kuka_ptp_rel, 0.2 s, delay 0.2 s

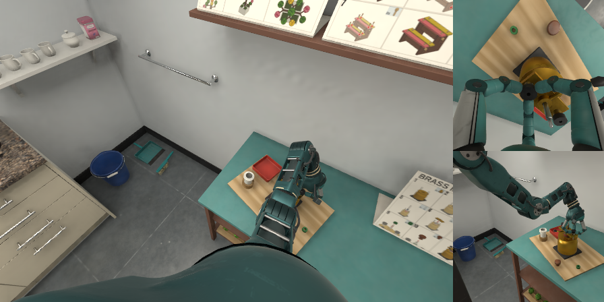R joints 7 36 59 -40 -97 -91, 556 -133 171, 0 1 -100, 20 98 1, 24, tips 0 -20 136, 18 10 136, -17 10 135. Torso joints 829. Base. Camera 101 26 918, 58 22 -78, 35 -93 0

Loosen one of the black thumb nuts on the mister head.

PTP_REL {A1 -0.06, A2 1.18, A3 -2.12, A4 -0.55, A5 -1.91, A6 3.80}
GRIP(27.9)
SET_thumb({thumb_x 0.0, thumb_y -1.5, thumb_z 0.5})
SET_index({index_x 1.1, index_y 0.6, index_z 0.5})
SET_middle({middle_x -1.1, middle_y 0.6, middle_z 0.5})
